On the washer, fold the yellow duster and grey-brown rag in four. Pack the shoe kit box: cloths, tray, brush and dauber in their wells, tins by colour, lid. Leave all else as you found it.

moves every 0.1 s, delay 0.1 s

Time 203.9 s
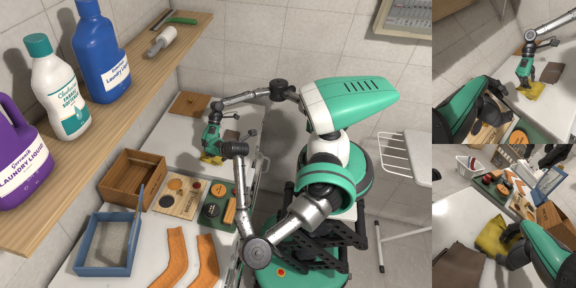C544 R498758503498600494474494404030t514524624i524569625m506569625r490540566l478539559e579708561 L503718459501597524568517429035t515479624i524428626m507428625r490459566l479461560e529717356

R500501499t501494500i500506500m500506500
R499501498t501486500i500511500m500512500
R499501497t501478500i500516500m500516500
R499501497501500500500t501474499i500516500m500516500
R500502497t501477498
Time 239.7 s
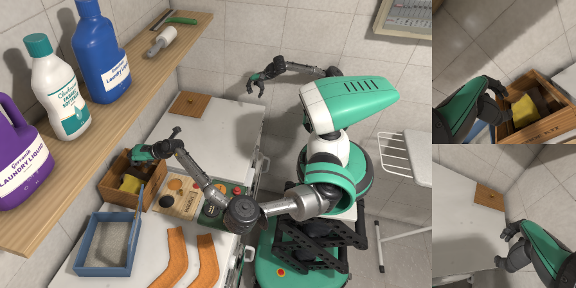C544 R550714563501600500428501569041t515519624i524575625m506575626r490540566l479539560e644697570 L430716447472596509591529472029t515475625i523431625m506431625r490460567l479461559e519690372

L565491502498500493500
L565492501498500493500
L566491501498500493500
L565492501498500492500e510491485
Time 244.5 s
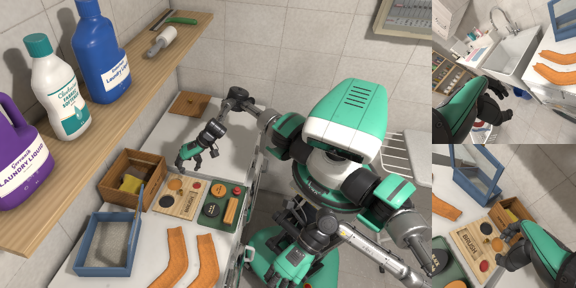C544 R473726444499600501401499488035t515523624i524573625m506572625r490540565l479539559e524697527 L541707333493600495577509563029t515475625i523431625m506431625r490460567l479461559e637683311

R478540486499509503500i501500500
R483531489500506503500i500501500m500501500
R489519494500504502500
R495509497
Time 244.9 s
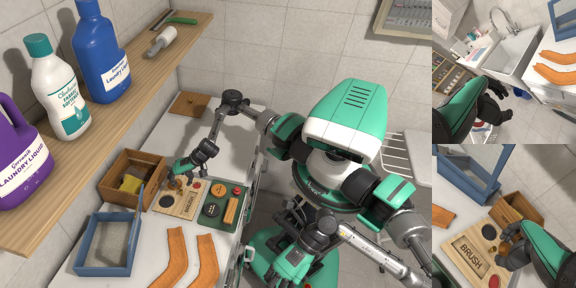C544 R465741439495600501400495499037t515521625i524573625m506573625r490540566l478539559e518697522 L541708333493600495577509563029t515475625i523431625m506431625r490460567l479461559e637683311

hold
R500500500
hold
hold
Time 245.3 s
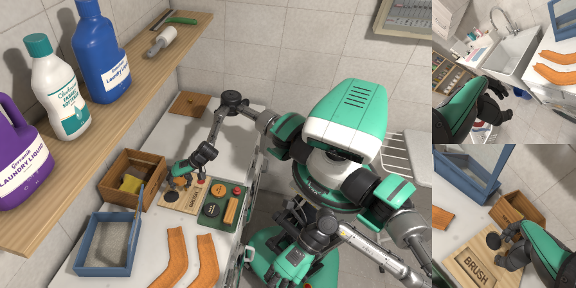C544 R464742438495600500400495500037t515521625i524573625m506573625r490540566l478539559e517698521 L541707333493600495577509563029t515475625i523431625m506431625r490460567l479461559e637683311

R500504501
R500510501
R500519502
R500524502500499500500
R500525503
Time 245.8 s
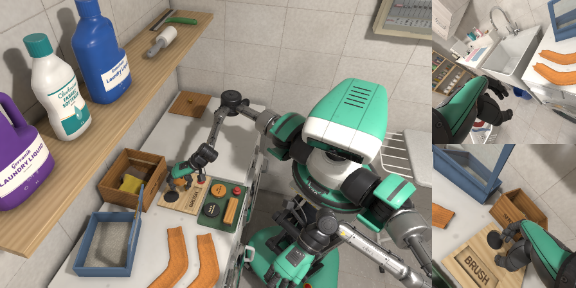C544 R464746439495600501400495500037t515521625i524573625m506573625r490540566l478539559e517698521 L541707333493600495577509563029t515475625i523431625m506431625r490460567l479461559e637683311

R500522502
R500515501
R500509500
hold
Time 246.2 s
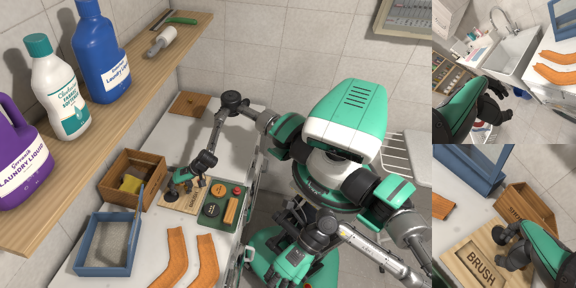C544 R464755440495600501400495499037t515521625i524573625m506573625r490540566l478539559e518699521 L541707333493600495577509563029t515475625i523431625m506431625r490460567l479461559e637683311

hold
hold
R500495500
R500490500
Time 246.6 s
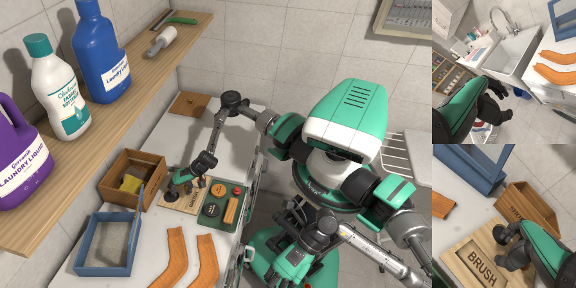C544 R464756440495600500400495499037t515521625i524573625m506573625r490540566l478539559e518699521 L541707333493600495577509563029t515475625i523431625m506431625r490460567l479461559e637683311

R500484500
R500481500
R501482500
R501486500
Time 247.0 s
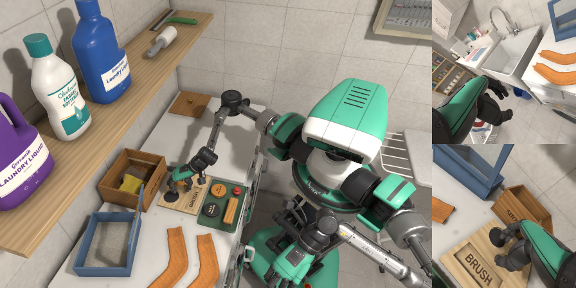C544 R464749440495600500400495499037t515521625i524573625m506573625r490540566l478539559e518698522 L541707333493600495577509563029t515475625i523431625m506431625r490460567l479461559e637683311

R500492500
hold
hold
hold
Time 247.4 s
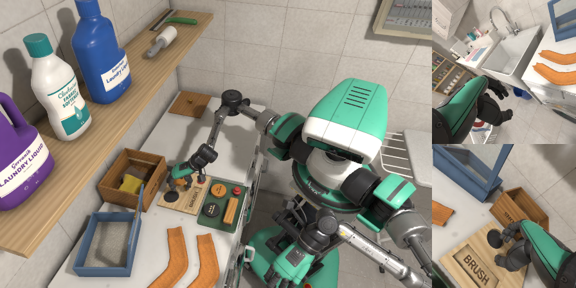C544 R464747440495600500400495499037t515521625i524573625m506573625r490540566l478539559e518698522 L541708333493600495577509563029t515475625i523431625m506431625r490460567l479461559e637683311

R503501503
R506502507
R508505512
R509508514
R508512512
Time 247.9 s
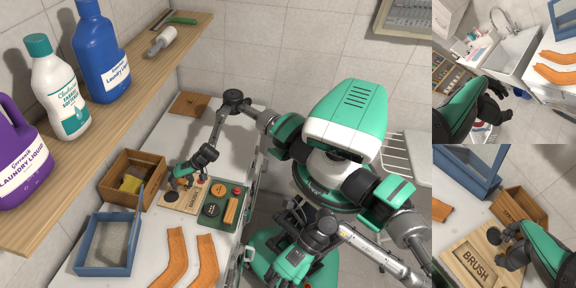C544 R465747442495600500400495499037t515521625i524573625m506573625r490540566l478539559e520698524 L541708333493600495578509563029t515475625i523431625m506431625r490460567l479461559e637683311

R506514508
R503516504
R501515502
R500511501
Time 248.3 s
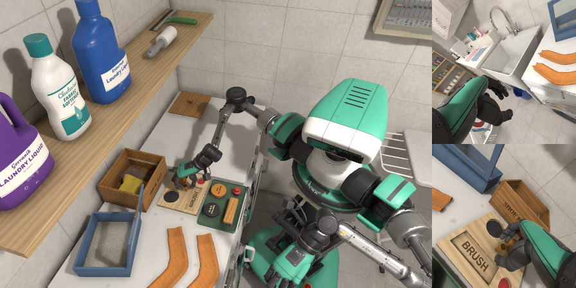C544 R468753445495600500400495499037t515521625i524573625m506573625r490540566l478539559e524698527 L541707333493600495577509563029t515475625i523431625m506431625r490460567l479461559e637683311

R500507500
hold
R500501500
hold
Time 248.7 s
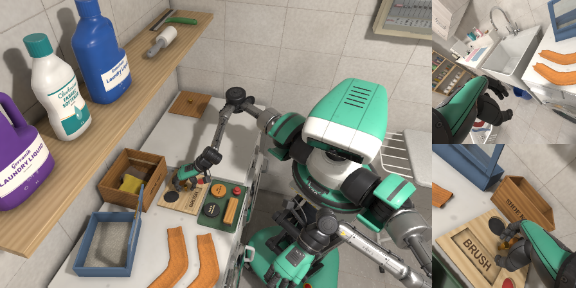C544 R468756446495600500400495499037t515521625i524573625m506573625r490540566l478539559e524698527 L541707333493600495577509563029t515475625i523431625m506431625r490460567l479461559e637683311

hold
Rt500506500i500495500m500495500
hold
Ri500495500
Rt500506500i500495500m500495500
Rt500506500i500495500
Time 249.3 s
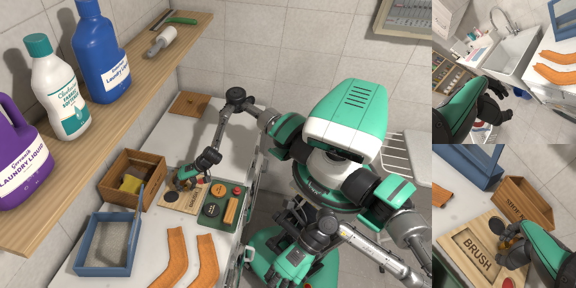C544 R468756446495600500400495499029t515524625i524568625m506568625r490540566l478539559e524698527 L541707333493600495577509563029t515475625i523431625m506431625r490460567l479461559e637683311

Rt500506500i500495500m500495500
Rt500507499i500495500m500495500
Rt500507499i500495500m500495500
Rt500507499i500495500m500495500
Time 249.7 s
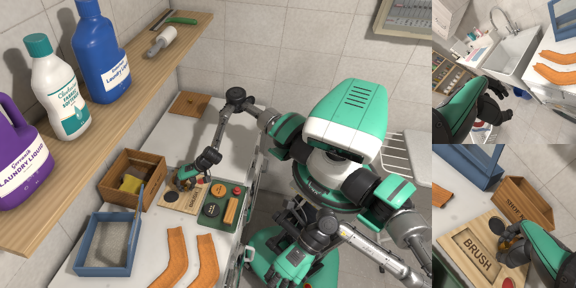C544 R468756446495600500400495499019t515528625i524562625m506563625r490540566l478539559e524698527 L541707333493600495577509563029t515475625i523431625m506431625r490460567l479461559e637683311

Ri500495500m500495500
Rt500504500i500495500m500495500
Rt500504500i500495500m500495500
Rt500504500i500494500m500499500
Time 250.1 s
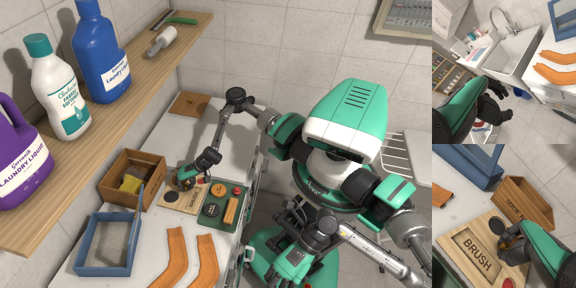C544 R468756446495600500400495499008t515534624i524557626m506557625r490540566l478539559e524698527 L541707333493600495577509563029t515475625i523431625m506431625r490460567l479461559e637683311

Rt500502500i500498500m500499500
Rt501505498i499497498m500497498
Rt501510496i498495497m500495497r500500497l501500497
Rt502512496i498494497m500494497
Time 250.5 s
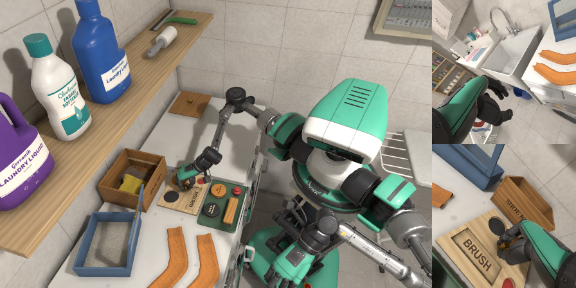C544 R468756446495600500400495499006t514535625i524555626m506556626r490540566l478539559e524698527 L541707333493600495577509563029t515475625i523431625m506431625r490460567l479461559e637683311

Rr500500497
Rt501510497r500500497l501501498
Rr500500497l501501498
hold
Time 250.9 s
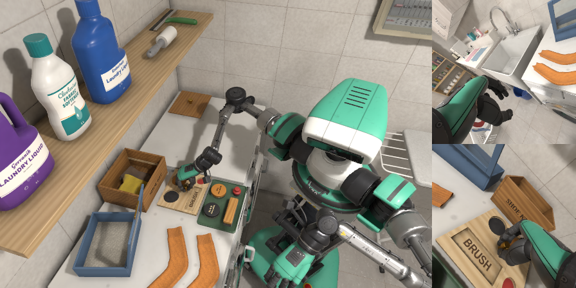C544 R468756446495600500400495499004t515536624i524554625m507556625r490540562l479540556e524698527 L541707333493600495577509563029t515475625i523431625m506431625r490460567l479461559e637683311

Rr500500497l500500498
hold
Rr500501497l500500498
R500496500
R500491500l500501498
R501478500
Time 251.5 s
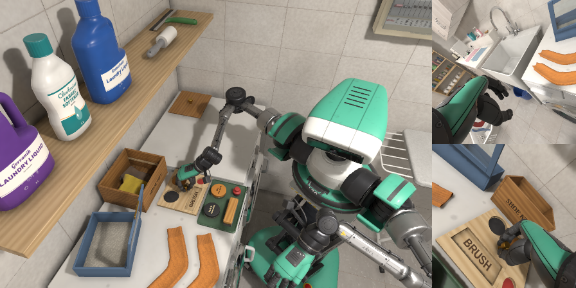C544 R468756446495600501400495499004t515536624i524554625m507556625r491541558l479540553e524698527 L541707333493600495577509563029t515475625i523431625m506431625r490460567l479461559e637683311

R502467500r499501499
R503455500
R503449500e498500499
R503447500r500501499l500501499e495500497
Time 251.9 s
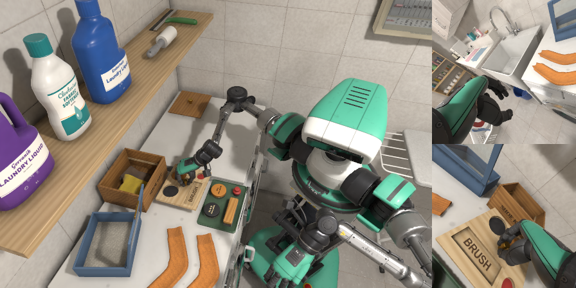C544 R469745446495600500400495499004t515536624i524554625m507556625r490542557l479541551e524697527 L541707333493600495577509563029t515475625i523431625m506431625r490460567l479461559e637683311

R501449499
R492456501
R482467502499500501500
R467481504
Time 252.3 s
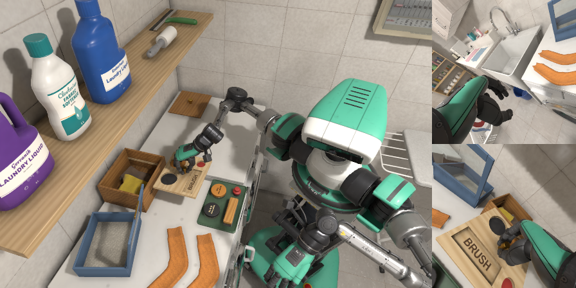C544 R468725446495600500400495499004t515536624i524554625m507555625r490542556l478542551e522696526 L541707333493600495577509563029t515475625i523431625m506431625r490460567l479461559e637684311

R456492505499500502500
R450500507
R448501507499500502500
R447501507499500503500
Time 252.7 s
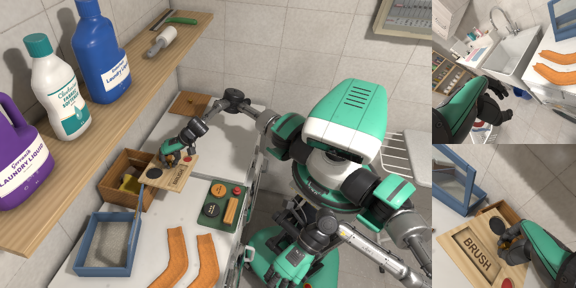C544 R452720447494600499400494499004t515536624i524554625m507555625r490542556l478542551e519696522 L541708333493600495577509563029t515475625i523431625m506431625r490460567l479461559e637684311

R447501506
R447502506499499503500
R448502506499499503500e485496483
R454503507
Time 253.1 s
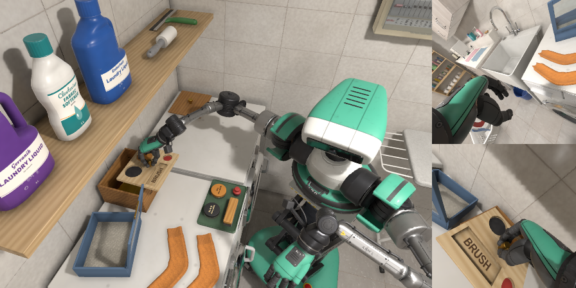C544 R431721450492600498400492498004t515536624i524554625m507555625r490542556l478542551e513696516 L541707333493600495577509563029t515475625i523431625m506431625r490460567l479461559e637684311

R461502506499500503500
R475505504
R486503501
R495502500
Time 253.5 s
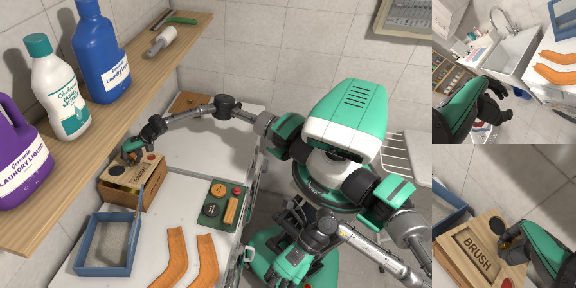C544 R415723452490599497401490498004t515536624i524554625m507555625r490542556l478542551e508695510 L541708333493600495577509563029t515475625i523431625m506431625r490460567l479461559e637683311

R498500500
hold
R500499500500500501500
R501499500
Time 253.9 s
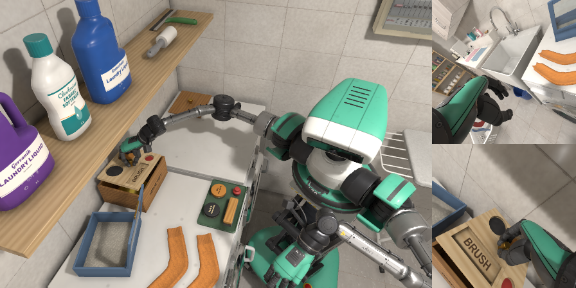C544 R414723452489599497401489498004t515536624i524554625m507555625r490542556l478542551e508695509 L541707333493600495577509563029t515475625i523431625m506431625r490460567l479461559e637683311

hold
hold
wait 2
R501498499
hold
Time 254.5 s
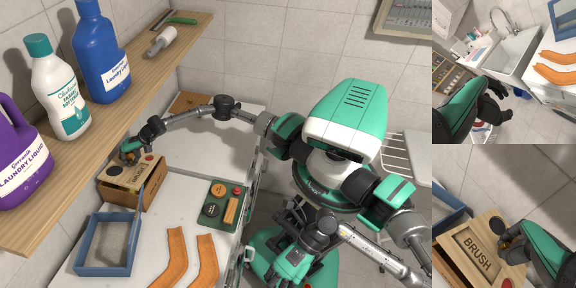C544 R414723452488599497401488498004t515536624i524554625m507555625r490542556l478542551e508695509 L541707333493600495577509563029t515475625i523431625m506431625r490460567l479461559e637683311

hold
hold
R500501500501500500500
R499503500501500499500
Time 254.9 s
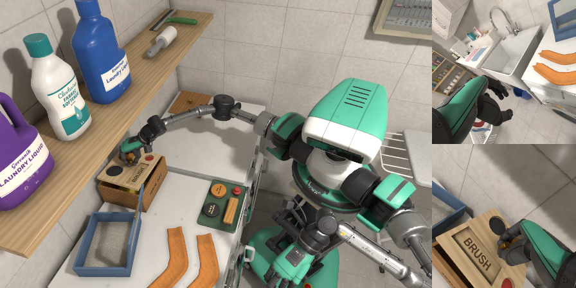C544 R414723452488599497401488498004t515536624i524554625m507555625r490542556l478542551e508695509 L541708333493600495577509563029t515475625i523431625m506431625r490460567l479461559e637683311

R499506500502500499500
R500508501502500499500
R502508502
R503507502
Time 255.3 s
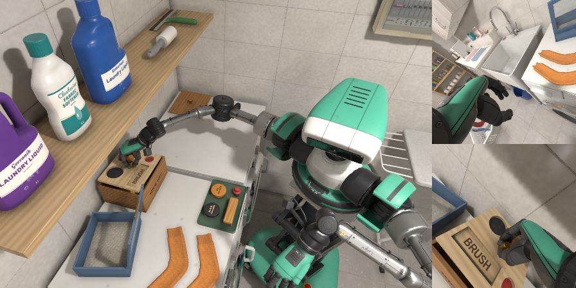C544 R414726452490599499401490497004t515536624i524554625m507555625r490542556l478542551e507695508 L541708333493600495577509563029t515475625i523431625m506431625r490460567l479461559e637683311

R503507501
R502509500
R500512500501500499500
R499516500502500497500
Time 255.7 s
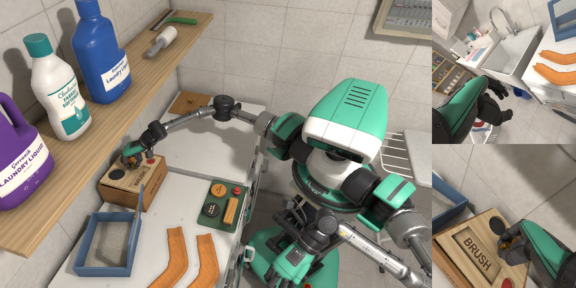C544 R415730453490599499401490498004t515536624i524554625m507555625r490542556l478542551e508696510 L541707333493600495577509563029t515475625i523431625m506431625r490460567l479461559e637683311

R499519499502500496500
R499520498502500496500i499496498m499494497r500501500
R499518499502500497500
R499514499501500498500
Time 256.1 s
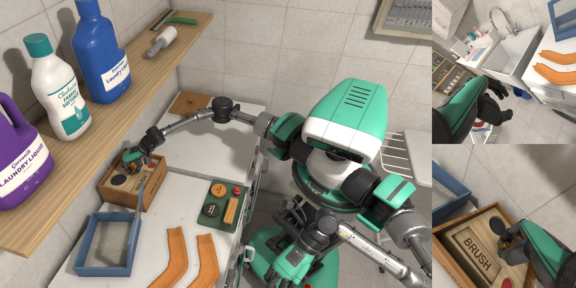C544 R414738452495600502400495497004t515536624i524554625m506555625r490543556l478542551e507697508 L541708333493600495577509563029t515475625i523431625m506431625r490460567l479461559e637683311

R500509500
R500505500
hold
hold
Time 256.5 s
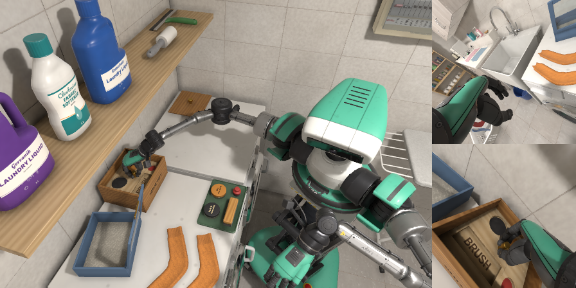C544 R414741452496600503400496497004t515536624i524554625m506555625r490543556l478542551e506698507 L541707333493600495577509563029t515475625i523431625m506431625r490460567l479461559e637683311

hold
Rt501505499i500498500m500497499
Rt499500500i500499500m500499500
Rt500499500i500501500m500501500
Rt500499500i500502500m500502500
Rt500498500i500503500m500503500
Rt500497500i500503500m500503500
Rt500492500i500510500m500509500r500498503l500498503
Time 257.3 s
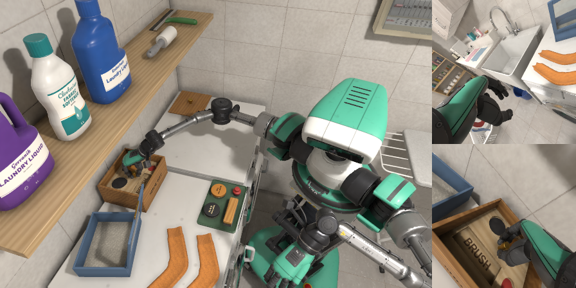C544 R414741452496600503400496497009t514534624i524557625m506558625r490543556l478542551e506698507 L541707333493600495577509563029t515475625i523431625m506431625r490460567l479461559e637683311

Rt501488500i500514500m500513500r500497504l500499503
Rr500498506l501498506
Rl501499503
Rt500498500
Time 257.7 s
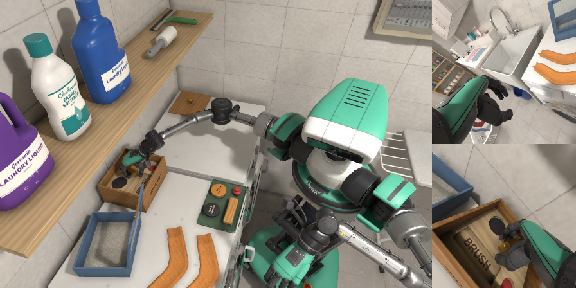C544 R414741452496600503400496497033t515522624i524570625m506571625r490540561l478540555e506698507 L541708333493600495577509563029t515475625i523431625m506431625r490460567l479461559e637683311

Rm500501500r500500502l500500502
Rr500500502l500500503
Rr500500502l500500502
R500499500r500500502l500500502
R501498500r500500502
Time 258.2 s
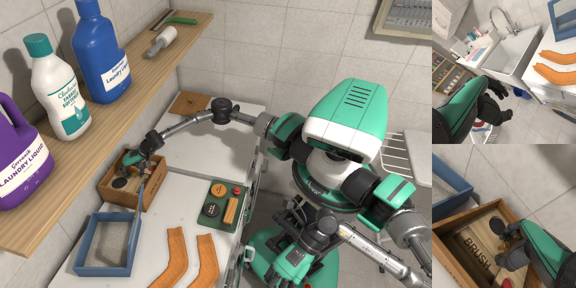C544 R414741452496600503400496497036t515521624i524571625m506572626r490541564l478540558e506698507 L541708333493600495577509563029t515475625i523431625m506431625r490460567l479461559e637683311

Ri499501500
R500498500
hold
R500499500
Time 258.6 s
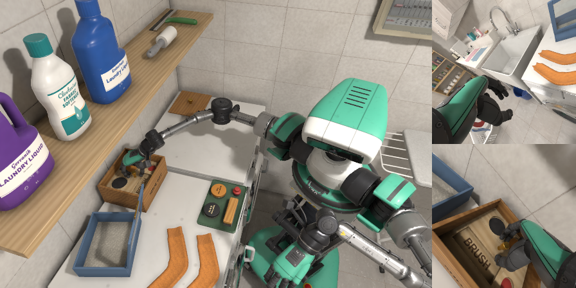C544 R414741452496600503400496497036t515521624i523572625m506572626r490541566l478540559e506698507 L541707333493600495577509563029t515475625i523431625m506431625r490460567l479461559e637683311

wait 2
R501492501t500497500i500503500m500503500
R501484500t500494500i500506500m500507500
R501470500t500494500
R504462499
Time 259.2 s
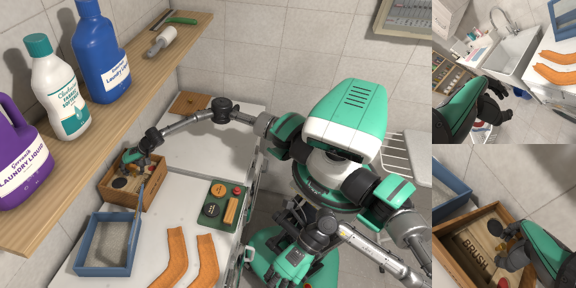C544 R414737452496600503400496497044t515518624i523576625m506577626r490541566l478540559e506698507 L541707333493600495577509563029t515475625i523431625m506431625r490460567l479461559e637683311

R512459497e501488502
R523466493
R538478489
R552490484
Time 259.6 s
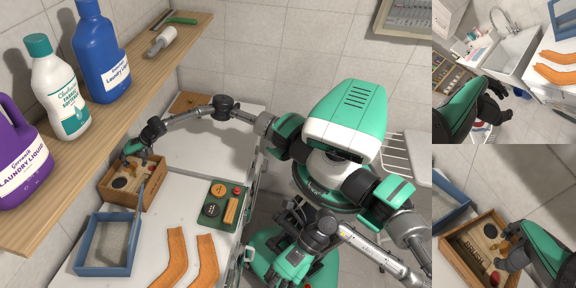C544 R420722450496600503400496497049t515515624i523578625m506579626r490541566l478540559e507694508 L541708333493600495577509563029t515475625i523431625m506431625r490460567l479461559e637684311

R563499482
R567503480
R567507479501502498500
R566511477502503498500
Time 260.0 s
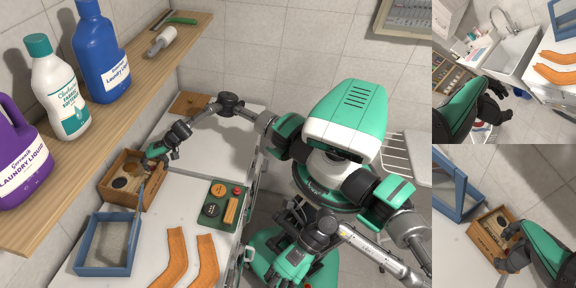C544 R445721443495600503400495498049t515515624i523578625m506579626r490541566l478540559e512695515 L541707333493600495577509563029t515475625i523431625m506431625r490460567l479461559e637684311

R564516476503506497500
R563520476503507497500
R562521475503508497500
R562521475503508497500e482497473
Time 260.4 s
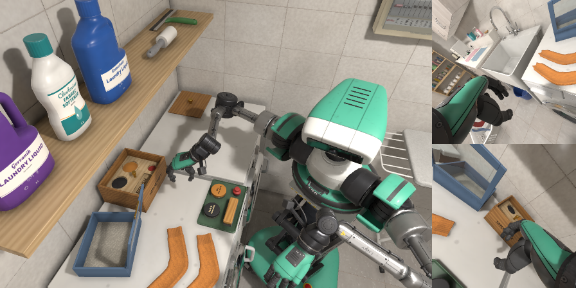C544 R470727434497600506400497506049t515515624i523578625m506579626r490541566l478540559e511695514 L541708333493600495577509563029t515475625i523431625m506431625r490460567l479461559e637684311

R562521475504509497500e478496464
R562521475504509497500e477493457
R563523474504508497500e479479447
R560521475503508498500e483470444
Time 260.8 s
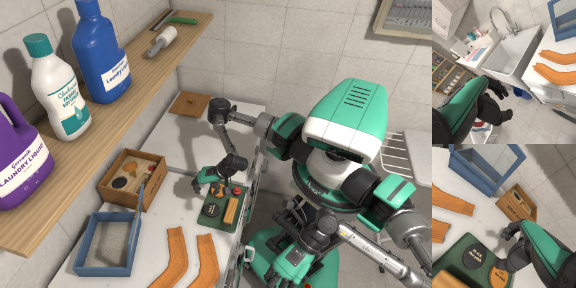C544 R494736425501599511402499517049t515515624i523578625m506579626r490541566l478540559e503694501 L541708333493600495577509563029t515475625i523431625m506431625r490460567l479461559e637683311

R552517480503508498500e489470445
R543514484503507498500e493480451
R528510490502504498500e498488465
R515505494e500490482
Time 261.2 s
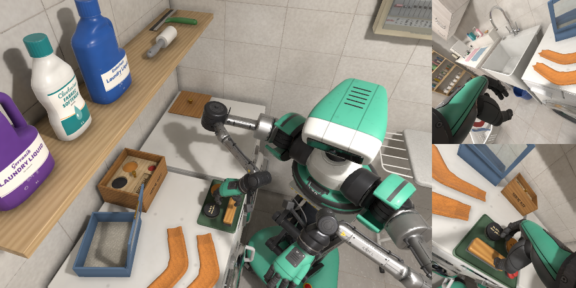C544 R514742417503599515404499527049t515515624i523578625m506579626r490541566l478540559e498684480 L541707333493600495577509563029t515475625i523431625m506431625r490460567l479461559e637684311

R506503498
hold
hold
hold
R500504501
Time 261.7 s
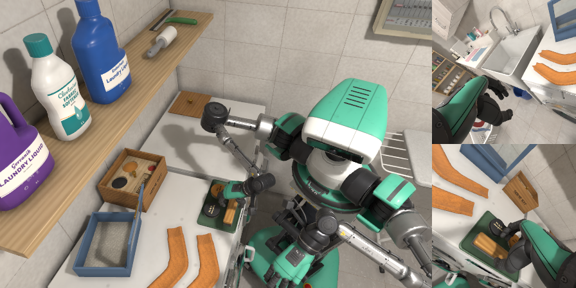C544 R516743416504599515404500527049t515515624i523578625m506579626r490541566l478540559e498681475 L541707333493600495578509563029t515475625i523431625m506431625r490460567l479461559e637683311

R500509502e501498498
R500517502e501495498
R500521502e501493497
R500522502e501494495
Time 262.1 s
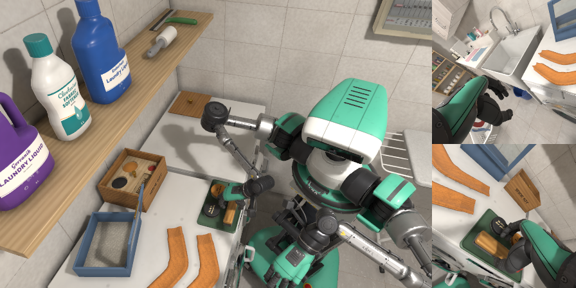C544 R516748417504599515404500527049t515515624i523578625m506579626r490541566l478540559e498680475 L541707333493600495577509563029t515475625i523431625m506431625r490460567l479461559e637683311

R500519501e500498494
R500513500
R500508500
R500503501
